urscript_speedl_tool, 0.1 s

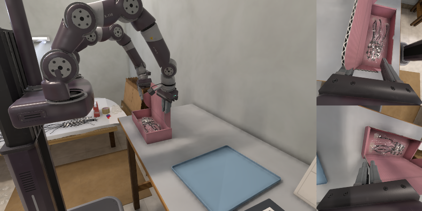R 27 323 831, -7 96 28, -67 -25 70, 10. L -82 349 1130, 21 84 -49, -93 2 -36, 68. Base. Camera 503, -1 34 94, 100 3 0

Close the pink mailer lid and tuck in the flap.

speedl(in_tool([0.003, 0.050, 0.007, 0.00, 0.01, 1.20]), a=5) # right
rq_move(228) # right
speedl(in_tool([0.000, 0.000, 0.000, 0.00, 0.00, 0.00]), a=5) # left
rq_move(70) # left
set_base([0.000, 0.000, 0.00])
